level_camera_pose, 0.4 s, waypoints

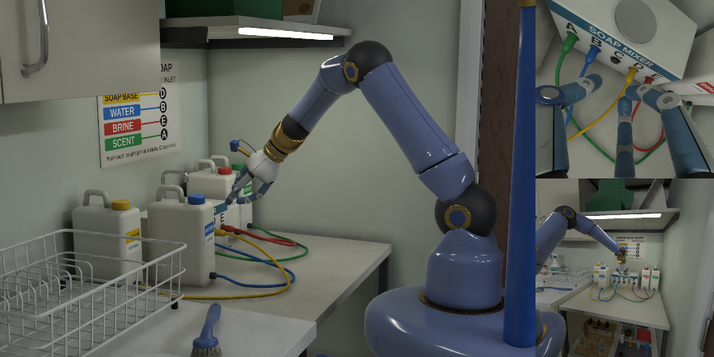R -80 341 1662, -60 75 28, 42 0 91, 23, tips 0 -39 147, 8 5 146, -8 5 147. Camera 1389, 0 17 98, 100 1 0
R480585666440575528542500591023t500500500i500500500m500500500

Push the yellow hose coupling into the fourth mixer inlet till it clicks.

R483582660436572529541500591022
